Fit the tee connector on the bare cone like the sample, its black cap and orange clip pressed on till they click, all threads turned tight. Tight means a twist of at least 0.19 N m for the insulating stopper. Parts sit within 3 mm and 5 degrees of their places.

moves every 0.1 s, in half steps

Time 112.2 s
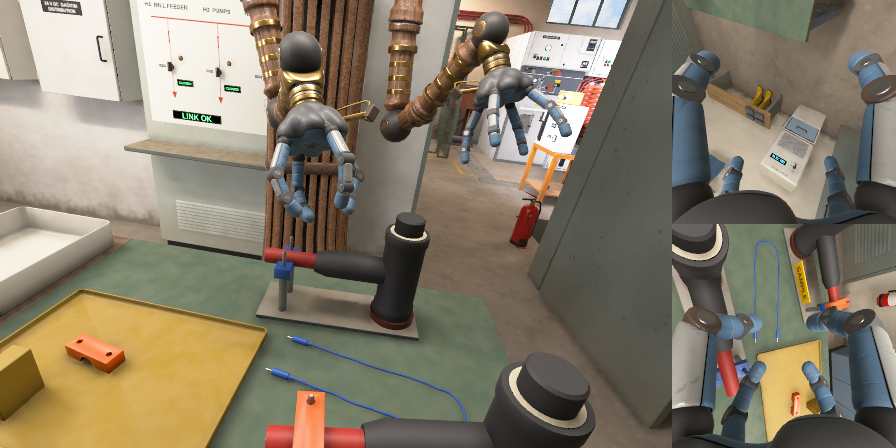C525 R494555388522580444416487448084t500449678i552501679m500552679r449500679e461537523 L605532455523585453433549556195t500610679i610500679m500390679r390500679e555542557

R407544477498508507500
R405544478498508507500e479504500
R407542480497508505500e482502500
R408544481498508507500
R405544478498508507500
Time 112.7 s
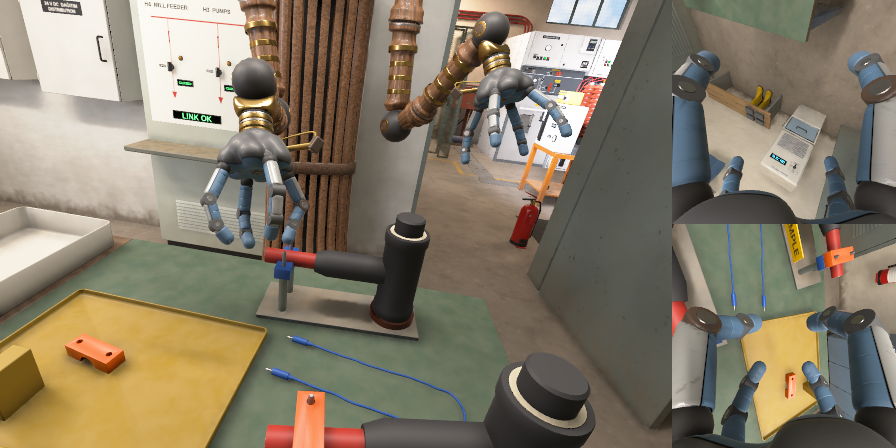C525 R468568381513580442413481454084t500449678i552501679m500552679r449500679e453539523 L605532455523585453433549556195t500610679i610500679m500390679r390500679e555542557

R407544477498508507500
R408544478498508507500
R410542477501508507500
R408540475506508508500
R417534476518506506500
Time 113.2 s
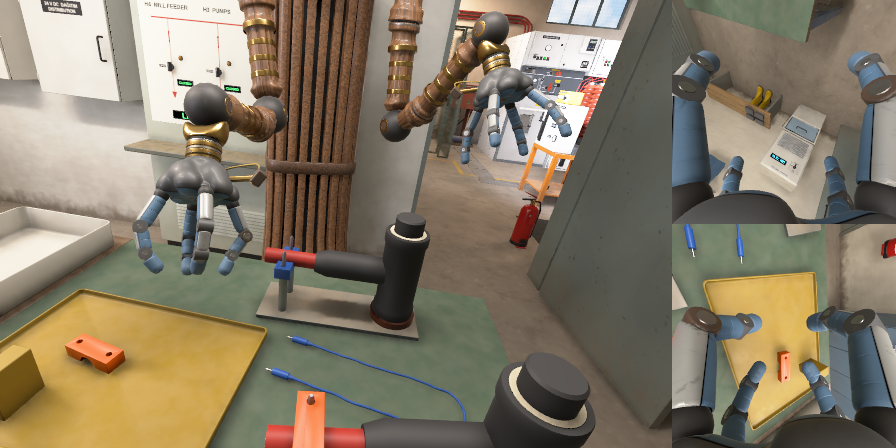C525 R442580374504582442411476460084t500449678i552501679m500552679r449500679e453537517 L605532455523585453433549556195t500610679i610500679m500390679r390500679e555542557

R427530478528506505500
R437522478534506506500
R442518478537504503500
R443516480538504502500
R442516481538504502500
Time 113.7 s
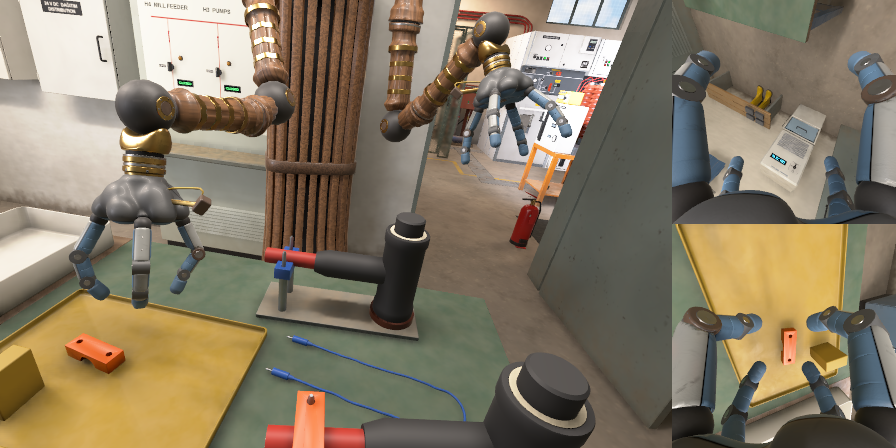C525 R424589369500596471410487458084t500449678i552501679m500552679r449500679e459524488 L605532455523585453433549556195t500610679i610500679m500390679r390500679e555542557

R443514480535504501500
R442514478533504498500
R441518477527502498500
R441520480518502500500
R458522488510502499500
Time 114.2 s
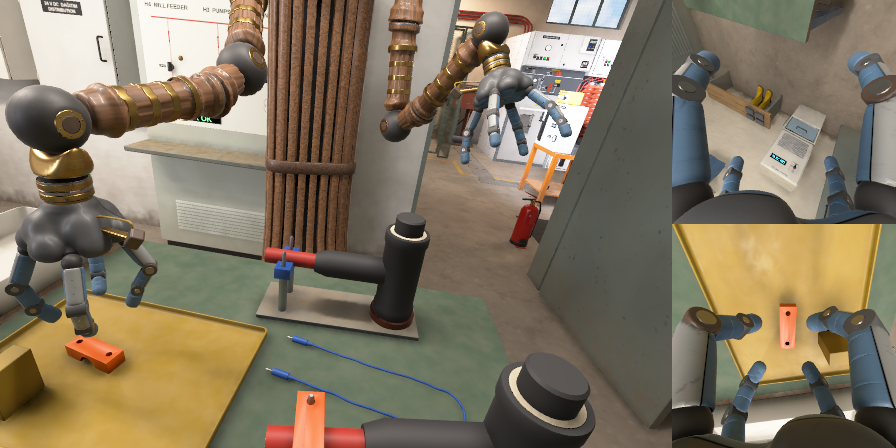C525 R408595363500600499409499458084t500449678i552501679m500552679r449500679e444505461 L605532455523585453433549556195t500610679i610500679m500390679r390500679e555542558

R480520496
R496510501
hold
hold
hold
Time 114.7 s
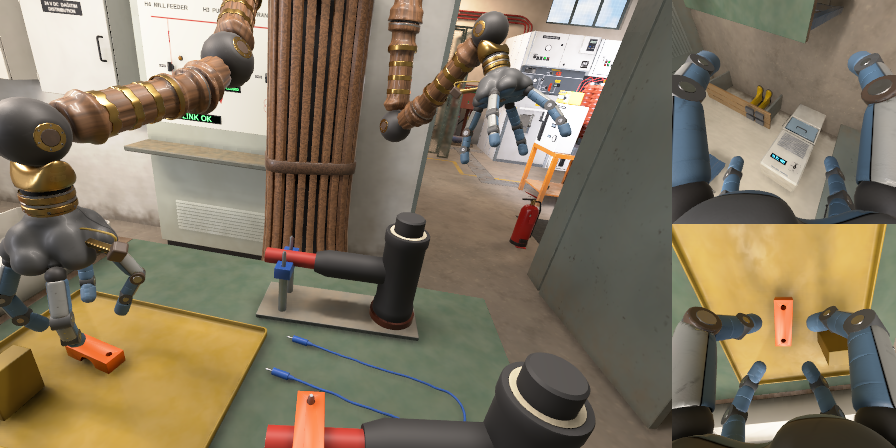C525 R405598362500600500409500458084t500449678i552501679m500552679r449500679e440502458 L605532455523585453433549556195t500610679i610500679m500390679r390500679e555542558

hold
hold
hold
R503498503
hold
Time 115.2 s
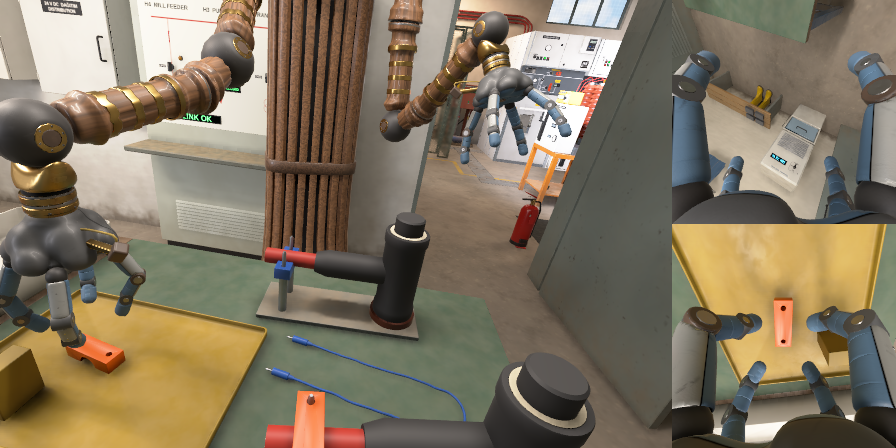C525 R406598362500600500409500458084t500449678i552501679m500552679r449500679e440503458 L605532455523585453433549556195t500610679i610500679m500390679r390500679e555542558

hold
hold
R500502503 L500502503
R500514503e498506491 L500516503e502516493
R500530503e499524490 L500532503e502534493
R501540504e496536493 L501542502e502542493
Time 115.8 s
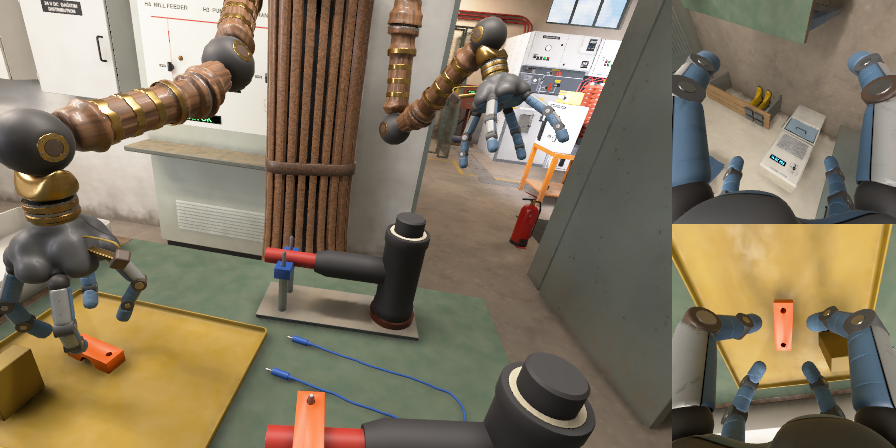C525 R406602362500600500409500458084t500449678i552501679m500552679r449500679e440506457 L605536455523585453433549557195t500610679i610500679m500390679r390500679e555546558

R503538503e495534494 L501538502e502540493
R503528503e496530495 L500530503e502534490
R500512503e495514494 L501514504e502520490
Re492498494
hold
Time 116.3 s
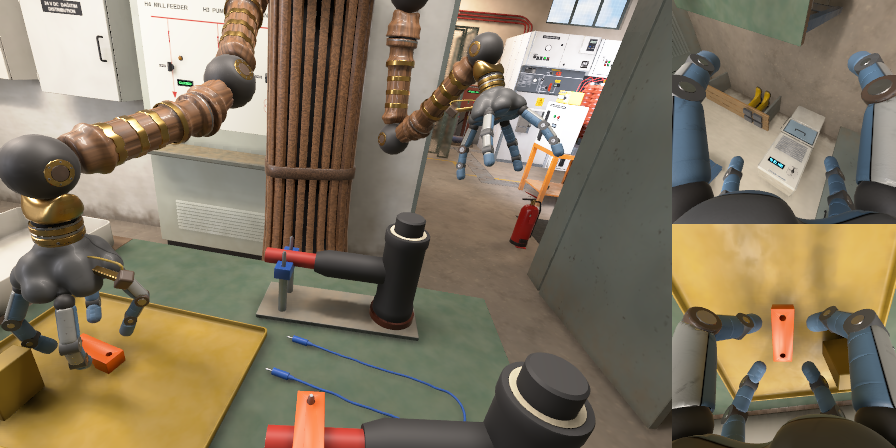C525 R406608362500600500409500458084t500449678i552501679m500552679r449500679e441513458 L605542455523585453434549556195t500610679i610500679m500390679r390500679e555553557

L500500503
hold
Rt500501500i498499500m500498500r502500500
R501504504t500507500i492499500m500493500r508500500
R501512504t500511500i488500500m500488500r512500500
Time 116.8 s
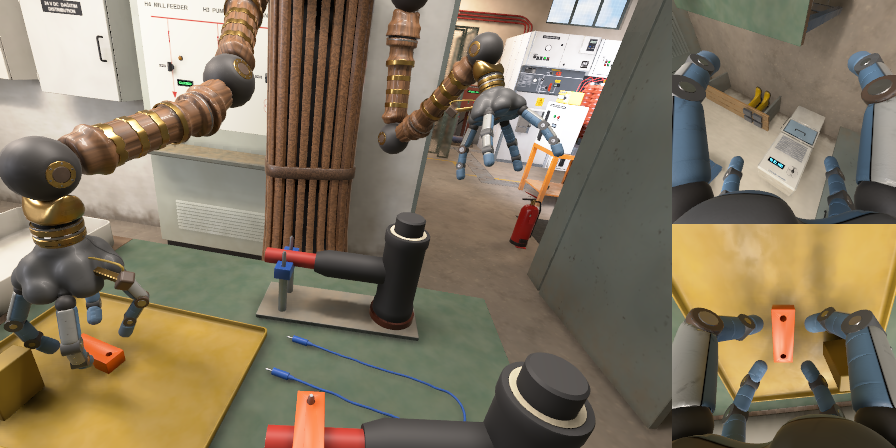C525 R406610362500600500409500458076t500453678i547500679m500548679r453500679e440513458 L605542455523585453433549556195t500610679i610500679m500390679r390500679e555553557

R501520504t500511500i488500500m500488500r512500500
R501522504t500511500i488500500m500488500r512500500
R501518504t500501500i497500499m500497499r503500499
R500510503t500504498i492500497m500493497r508500497
R500504503t500503500i496500500m500496500r503500500
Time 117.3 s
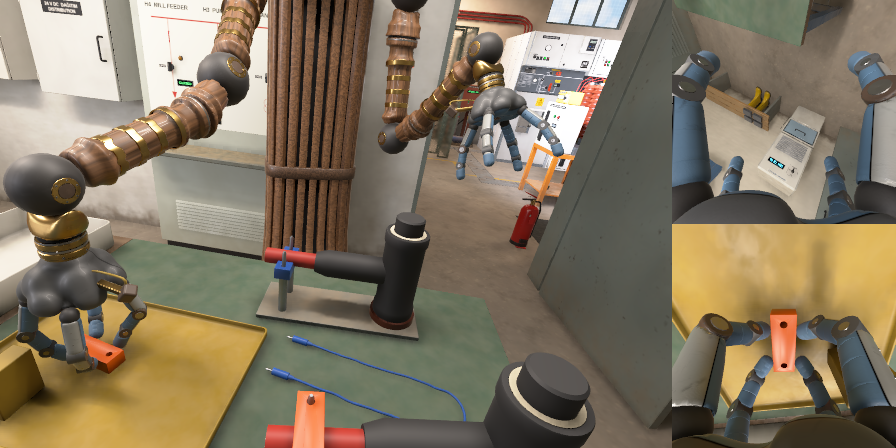C525 R406615362500600500409500458052t500464678i534500677m500535677r466500678e437512457 L605542455523585453433549556195t500610679i610500679m500390679r390500679e555553558

Rt500502500i498500500m500498500r502500500
Rt500503499i495500498m500495498r506501498
Rt500504498i493499497m499493497r507501497
hold
hold
Ri495499498
Rm499495498
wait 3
Rm498495498r506502498
R501496504
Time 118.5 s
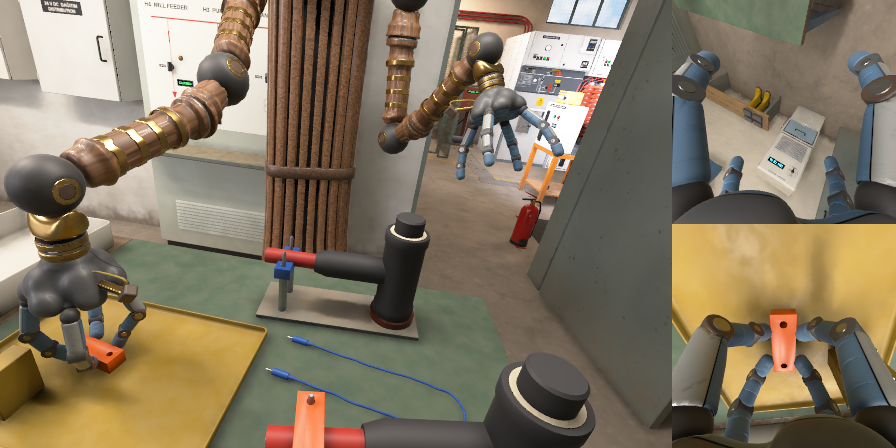C525 R406615362500600500409500458049t500465678i533500678m501533677r467499678e437512457 L605542455523585453433549556195t500610679i610500679m500390679r390500679e555553558

hold
hold
R501482504
R502466506i495498498
R510454515496504501500
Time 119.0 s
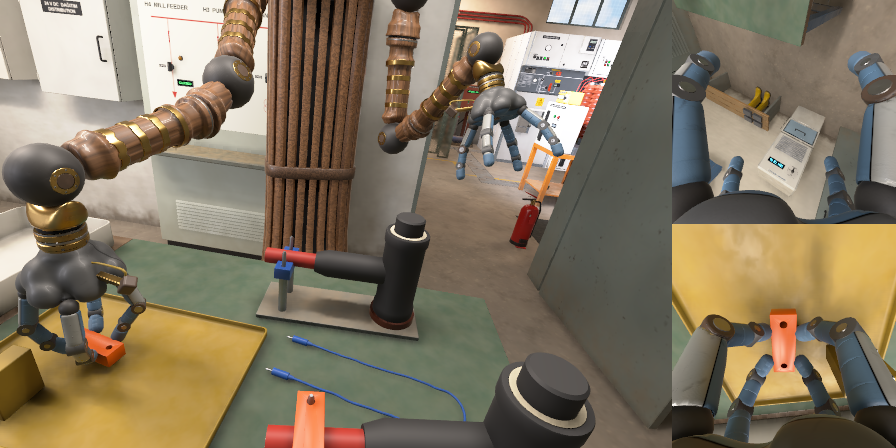C525 R406610363500600499409500459049t500465678i533500678m501533677r467499678e440513458 L605542455523585453433549556195t500610679i610500679m500390679r390500679e555553558

R518450527491508502500
R524452532484514503500
R527456532477518501500
R528460534473520499500
R527464532473522499500
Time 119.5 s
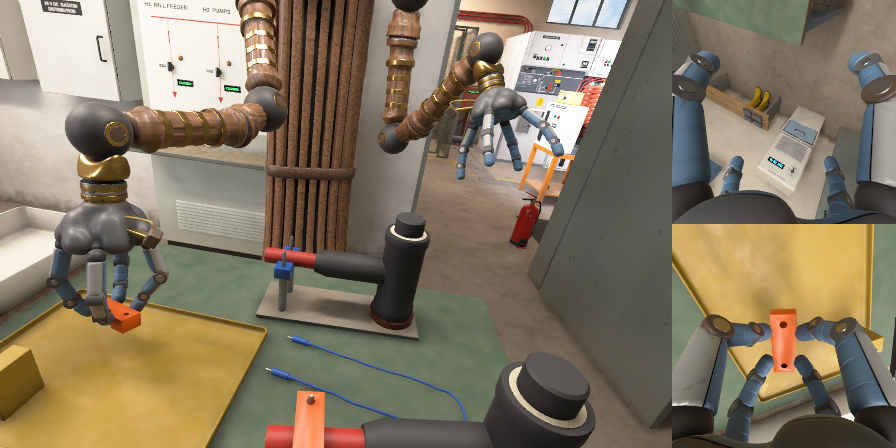C525 R413598370498598480404492474049t500465678i533500678m501533677r467499678e456528477 L605542455523585453433549556195t500610679i610500679m500390679r390500679e555553558

R529468531472522498500e537544581
R532468528472520495500
R533468530471520493500
R533470530471520491500
R536470530473518489500
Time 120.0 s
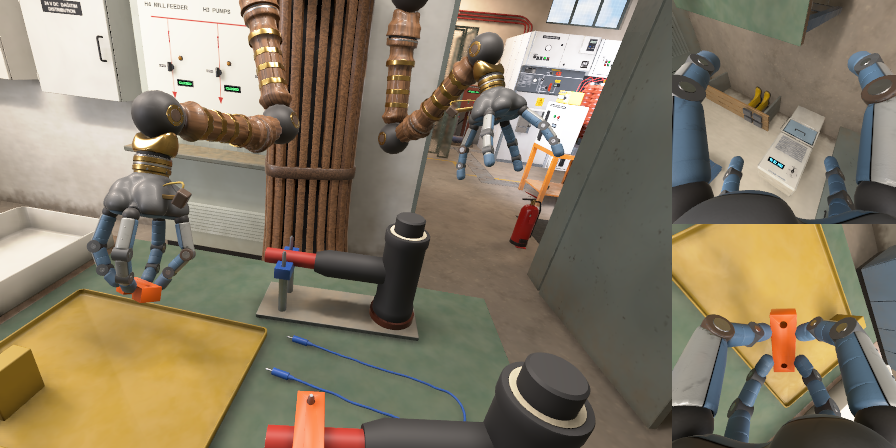C525 R422589377497589454400494495049t500465678i533500678m500533677r467499678e462541503 L605543455523585453433549556195t500610679i610500679m500390679r390500679e555553557

R537470529474518488500
R542470530479520484500e465534579
R548466532485522479500
R555462534492522475500
R561462535498524473500
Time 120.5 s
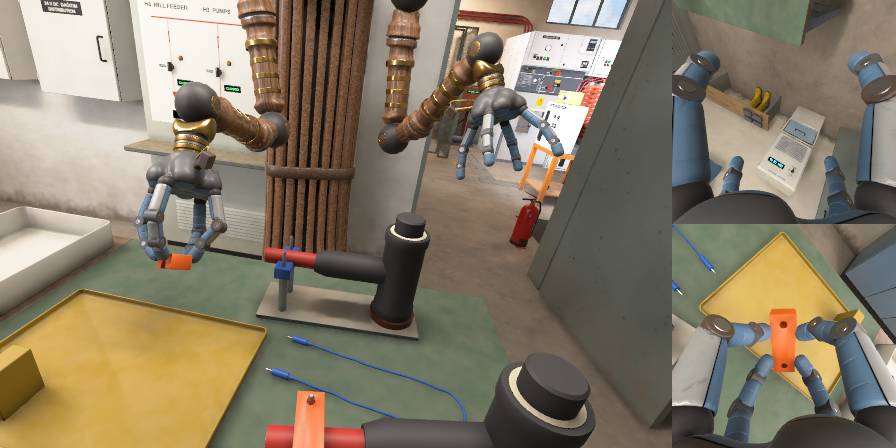C525 R435579385501581441402513516049t500465678i533500678m500533677r467499678e454549524 L605542455523585453433549556195t500610679i610500679m500390679r390500679e555553557

R563466533504524473500
R563470533511524475500
R561472532515522477500
R557474527521520482500
R550478525527520485500t500503499m497495498r506503497
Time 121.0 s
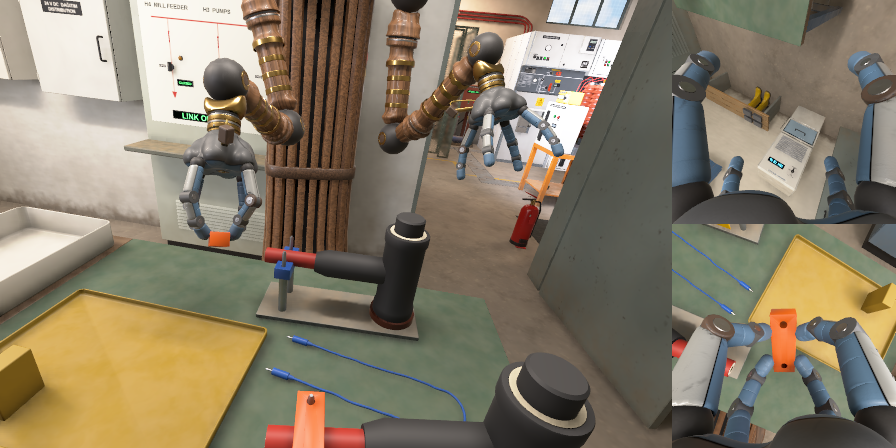C525 R452571393506587451412529539049t500465678i533500678m500533677r467499678e465547525 L605543455523585453433549556195t500610679i610500679m500390679r390500679e555553557

R547480521529520488500
R545484519532520491500
R547484521532520494500
R547484521531520497500
R547486521531520497500
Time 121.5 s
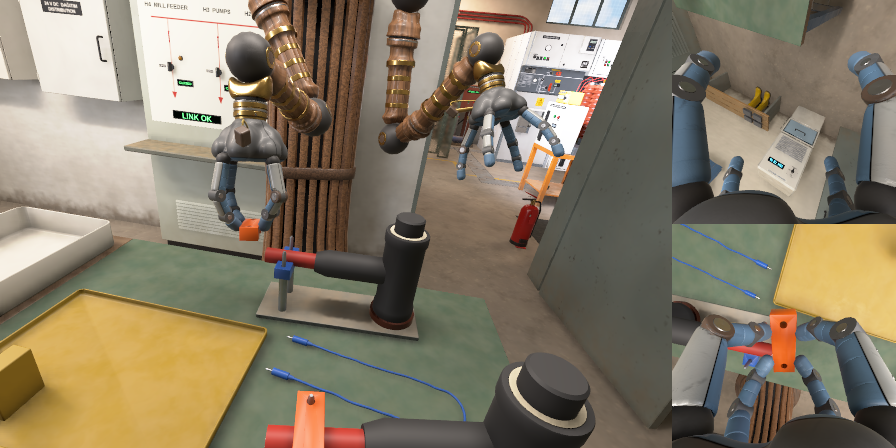C525 R465568399505597476424520562049t500465678i533500678m500533677r467500677e485535513 L605543455523585453433549556195t500610679i610500679m500390679r390500679e555553557

R548490522531522500500
R549494524529522504500
R549500524525520505500e552454477
R549512527520518504500e562450492
R542522525513512502500e552458503
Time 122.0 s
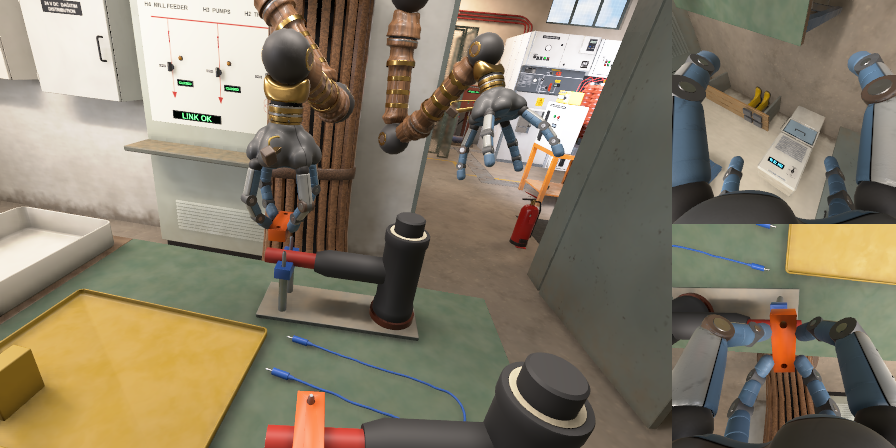C525 R479570407500600498437502578049t500465678i533500678m500533677r467500677e499523507 L605543455523585453433549556195t500610679i610500679m500390679r390500679e555553557

R524526516506504500500e525480505
R506520508503500500500
R498510504
hold
hold
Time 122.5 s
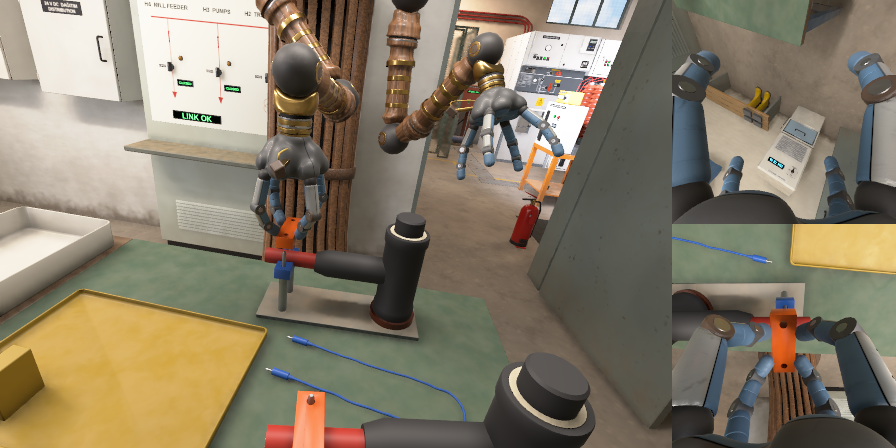C525 R481573408500600500438500578049t500465678i533500678m500533677r467500677e502521509 L605543455523585453433549556195t500610679i610500679m500390679r390500679e555553557

hold
hold
hold
R494498500
hold
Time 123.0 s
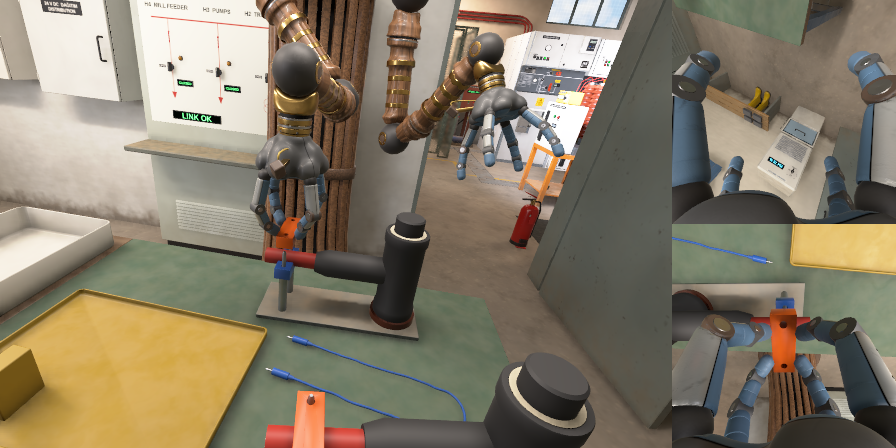C525 R481573408500600500438500578049t500465678i533500678m500533677r467500677e502521508 L605543455523585453433549556195t500610679i610500679m500390679r390500679e555553557

R496500501
hold
hold
R498504504498502501500
R497510505
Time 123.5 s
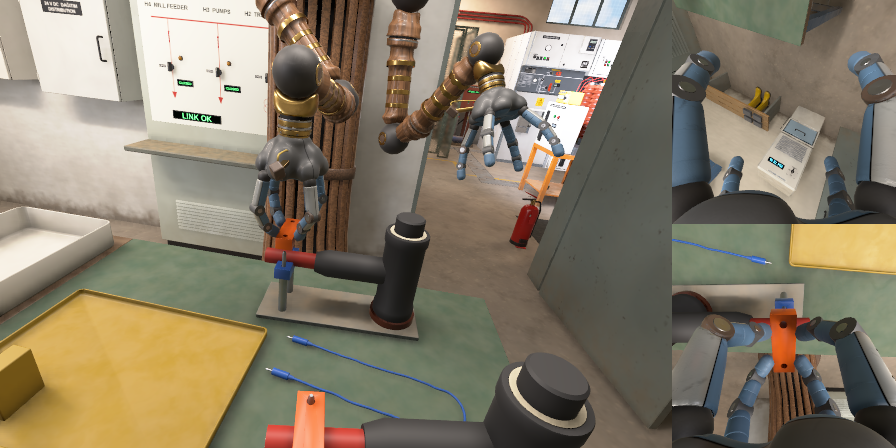C525 R481574408499600500439500579049t500465678i533500678m500533677r467500677e502521509 L605543455523585453433549556195t500610679i610500679m500390679r390500679e555553557

R495514504
R497514503
R498514501
R498514501
R497516503
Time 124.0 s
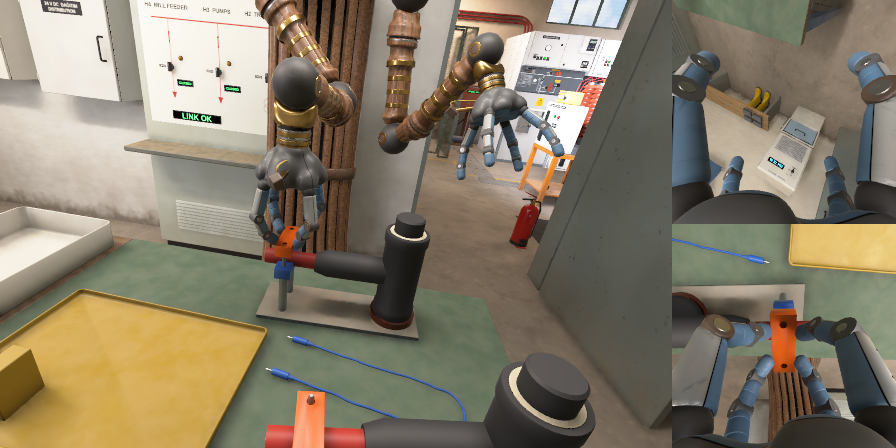C525 R481579408499600500439500579049t500465678i533500678m500533677r467500677e501523510 L605543455523585453433549556195t500610679i610500679m500390679r390500679e555553557

R497520503
R497522503
R497520503
R498516501
R498510501499500498500
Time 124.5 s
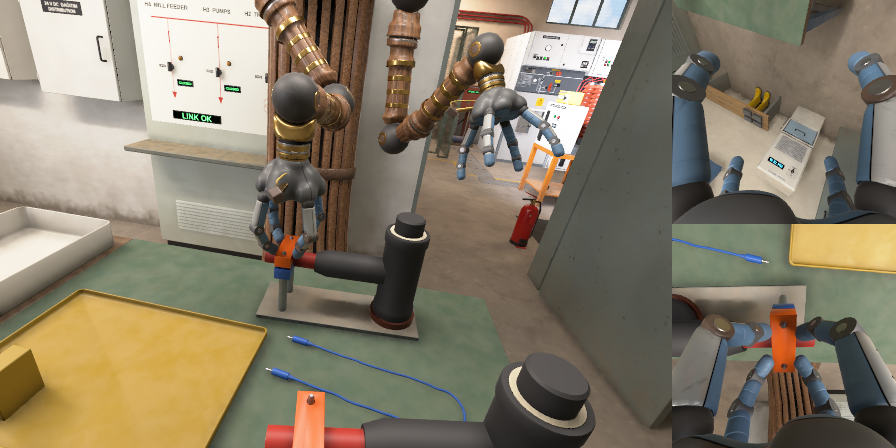C525 R481584408499600500439500579049t500465678i533500678m500533677r467500677e500524511 L605543455523585453433549556195t500610679i610500679m500390679r390500679e555553557

R497504503
hold
hold
R498496501t500502499i496498498m498496498r504503498
R498494501t500501500i499499500m499499500r501501500
R498490501t500499500i501500500m500501500r499500500
